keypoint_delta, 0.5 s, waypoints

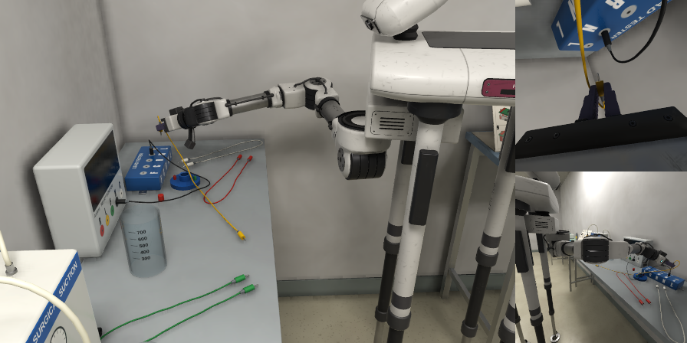R -341 540 1424, -76 39 52, -60 -10 -79, 11. Base. Camera 688, -1 45 89, 100 2 0

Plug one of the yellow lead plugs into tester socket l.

R469552547473487471492493484 B500500500
